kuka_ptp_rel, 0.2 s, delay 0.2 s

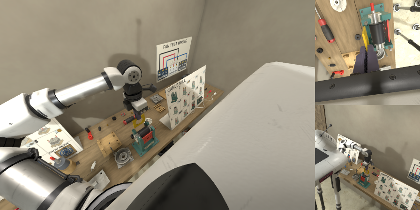R joints -33 105 71 126 66 96 -7, 534 -198 223, 0 0 -100, -100 0 0, 3. Torso joints 662. Base. Camera 232 -54 607, 54 -48 -69, -66 -75 0

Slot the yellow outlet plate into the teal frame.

PTP_REL {A1 -0.08, A2 -0.27, A3 0.49, A4 0.43, A5 0.50, A6 -0.36, A7 -0.15}
GRIP(0.3)
